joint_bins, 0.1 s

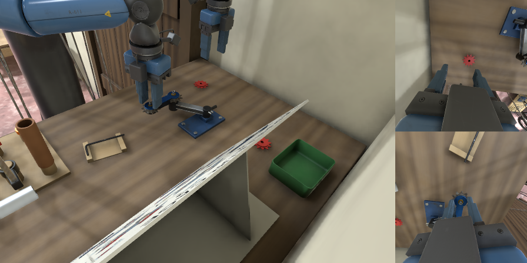R joints -48 11 87 0 -99 118, 367 98 900, 0 0 -100, -94 -34 1, 30. L joints 33 -10 118 0 -108 -33, 319 371 936, 0 0 -100, 0 -100 0, 62. Torso joints 798. Base. Camera 808 -184 1276, -51 53 -68, 68 73 6

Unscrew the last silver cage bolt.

128 128 128 128 128 173 0 128 128 128 128 128 128 169 128 128 128 128
